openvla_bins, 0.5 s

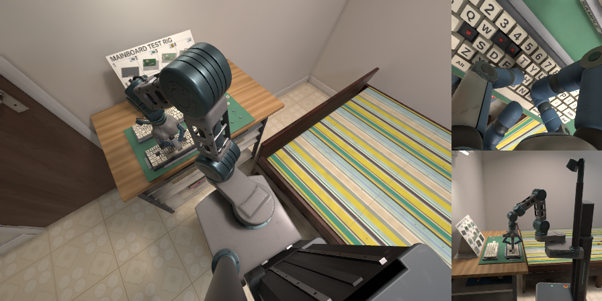R -227 -42 714, 9 44 90, 81 -56 19, 19, tips 0 -18 156, 21 0 125, 0 20 157, -21 0 125. Base. Head -26 60. Camera 657, 0 -50 -87

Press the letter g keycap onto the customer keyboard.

128 131 133 128 128 128 49 128 119 133 128 128 128 128 128 128 128 128 128 128 128 128 128 128
